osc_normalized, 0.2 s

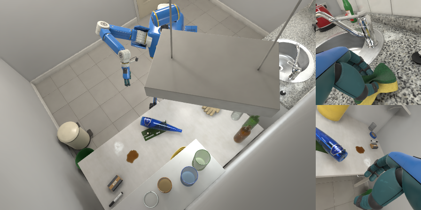R 511 -242 1105, 0 0 -100, 100 0 0, 48, tips 15 15 124, 21 78 126, 4 79 125. L 313 916 944, 30 21 -93, 56 -83 0, 20, tips 17 -34 122, 20 -66 124, 4 -71 124. Base. Camera 1354 191 2451, -43 -12 -89, -11 99 -8

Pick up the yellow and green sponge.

[0.000, 0.000, 0.000, 0.000, 0.000, 0.000, -0.01, 0.000, 0.000, 0.000, 0.000, 0.000, 0.000, 0.000, 0.000, 0.000, -0.047, -0.181, 0.118, 0.000, 0.001, -0.081, 0.79, -0.007, 0.052, 0.020, 0.006, -0.024, 0.014, 0.000, -0.007, 0.007, 0.000, 0.000, 0.000]
